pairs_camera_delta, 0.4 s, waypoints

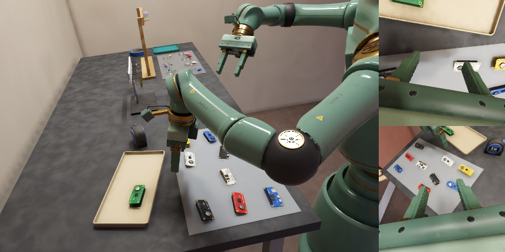R 123 -175 874, -37 91 -21, -84 -22 50, 52. L -31 84 748, -9 83 55, 15 -54 83, 78. Camera 537, -9 -84 -53

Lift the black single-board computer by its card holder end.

R: position x=+0 y=+0 z=+0 rotation rx=+0.0 ry=+0.0 rz=+0.1 | L: position x=+131 y=-54 z=+71 rotation rx=-1.1 ry=+8.3 rz=-6.4
